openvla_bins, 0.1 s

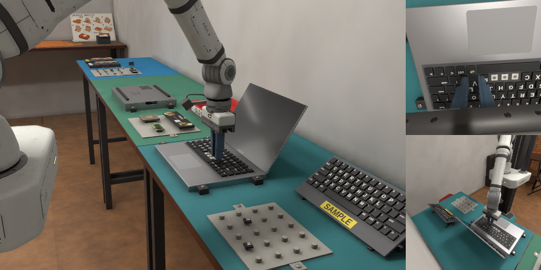R 39 49 1121, -1 95 31, -39 -29 87, 15. Base. Camera 1256, 1 -95 -32

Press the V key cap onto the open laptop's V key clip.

124 125 139 128 128 128 24 128 128 128
